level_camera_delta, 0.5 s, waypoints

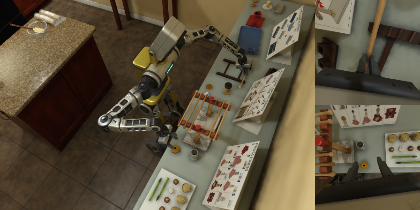R -27 1310 551, 43 89 -15, -33 0 -94, 55. L 572 1549 1229, 35 91 -20, -80 41 45, 10. Base. Camera 1572, -8 84 53, 100 10 0

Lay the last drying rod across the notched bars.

R500500500 L500467500500500500490 B500500500
